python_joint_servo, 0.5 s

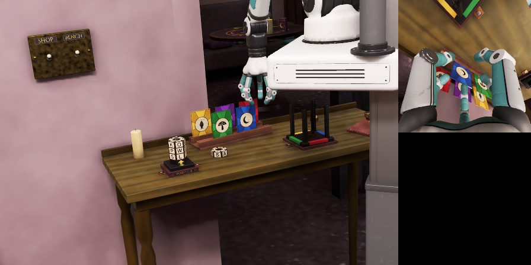R joints 52 49 99 1 33 -85, 398 -423 155, 0 1 -100, 84 54 0, 70, tips 0 -43 147, 41 -13 146, 25 35 147, -26 34 146, -41 -13 147. Torso joints 874. Base. Camera -208 1381 632, 41 -86 -29, -91 -40 -9
arm.servo_j([0.900, 0.855, 1.721, 0.009, 0.570, -1.480])
arm.gripper.move(0.070)
arm.move_thumb(0.000, -0.043, 0.147)
arm.move_index(0.041, -0.013, 0.146)
arm.move_middle(0.025, 0.035, 0.147)
arm.move_ring(-0.026, 0.034, 0.146)
arm.move_little(-0.041, -0.013, 0.147)
torso.move(0.874)
base.move(0.000, 0.000, 0.000)

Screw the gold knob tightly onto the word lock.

arm.servo_j([1.117, 1.039, 1.397, 0.000, 0.711, -1.642])
arm.move_index(0.040, -0.013, 0.147)
arm.move_middle(0.025, 0.034, 0.147)
